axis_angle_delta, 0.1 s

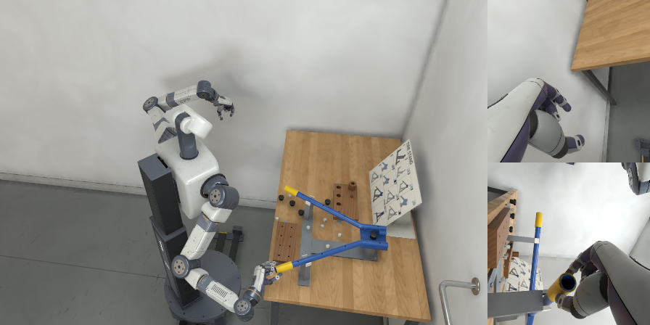R 133 -505 939, 96 -18 -19, 25 85 47, 17, tips 15 25 124, 15 68 126, 7 45 63, -10 43 56, -22 42 50. L 441 320 1083, 0 0 -100, -99 15 0, 26, tips 15 -18 125, 15 -75 125, 6 -43 74, -10 -40 66, -21 -39 59. Base. Camera -468 -1176 2425, 40 59 -70, 81 -58 -3

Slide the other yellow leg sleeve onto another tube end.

right position: 0.0 0.0 0.0; gripper: 2.3; thumb: 0.0 -0.5 0.0; index: 0.0 0.5 -0.1; middle: 0.0 0.0 0.1; ring: 0.0 0.0 0.1; little: 0.0 0.0 0.0
left position: 0.0 0.0 0.0; rotation: 0.10 -0.94 0.32 0.1; thumb: 0.0 0.1 0.0; index: 0.0 0.0 0.0; middle: 0.0 0.0 -0.1; ring: 0.0 0.0 0.0; little: 0.0 0.0 0.0
base: 0.0 0.0 0.0
